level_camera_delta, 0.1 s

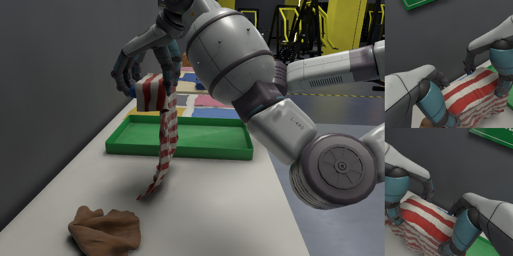R -99 169 943, -1 98 -19, -100 -1 -1, 77, tips 21 8 153, 30 107 155, 6 105 154. L -110 170 822, 3 98 19, 98 1 -19, 77, tips 22 -8 153, 30 -106 154, 5 -104 154. Base. Camera 465, 1 32 95, 100 -2 0

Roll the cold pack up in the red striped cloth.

R523521499500500499485t501521499i499488500m500492499 L522520497500500499485t500479499i500514499m500507499 B500500500
